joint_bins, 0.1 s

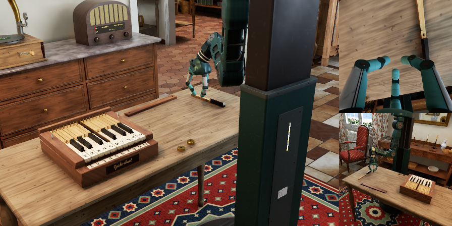R joints 30 3 109 39 -98 114, 395 -101 83, 0 1 -100, -69 -72 0, 29, tips 0 -23 152, 20 11 152, -20 11 152. Torso joints 716. Base. Camera -841 900 680, 76 -51 -40, -57 -82 -3

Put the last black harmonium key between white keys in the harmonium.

137 132 119 128 131 124 51 128 128 128 128 128 128 128 128 128 128 128 128 128
